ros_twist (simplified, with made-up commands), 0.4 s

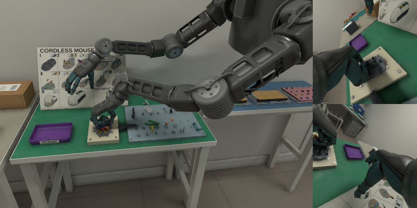R 717 -188 113, 23 -2 -97, 71 68 16, 96, tips 15 -12 123, 21 106 124, 4 106 125, -13 107 122. L 627 -14 23, 0 0 -100, -100 2 0, 3, tips 17 -33 106, 18 -58 108, 7 -43 69, -10 -41 62. Base. Camera 581 784 587, -19 -84 -50, -98 19 5

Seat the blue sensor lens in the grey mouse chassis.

right_twist: {linear: {x: 0.000, y: 0.000, z: 0.000}, angular: {x: 0.00, y: 0.00, z: 0.00}}
right_gripper: {position: 0.096}
right_thumb: {thumb_x: 0.000, thumb_y: 0.000, thumb_z: 0.000}
right_index: {index_x: 0.000, index_y: 0.000, index_z: 0.000}
right_middle: {middle_x: 0.000, middle_y: 0.000, middle_z: 0.000}
right_ring: {ring_x: 0.000, ring_y: 0.000, ring_z: 0.000}
left_twist: {linear: {x: 0.001, y: 0.000, z: -0.003}, angular: {x: 0.00, y: 0.00, z: 0.00}}
left_gripper: {position: 0.001}
left_thumb: {thumb_x: 0.000, thumb_y: 0.000, thumb_z: 0.000}
left_index: {index_x: 0.000, index_y: 0.000, index_z: 0.000}
left_middle: {middle_x: 0.000, middle_y: 0.000, middle_z: 0.000}
left_ring: {ring_x: 0.000, ring_y: 0.000, ring_z: 0.000}
cmd_vel: {linear: {x: 0.000, y: 0.000}, angular: {z: 0.000}}
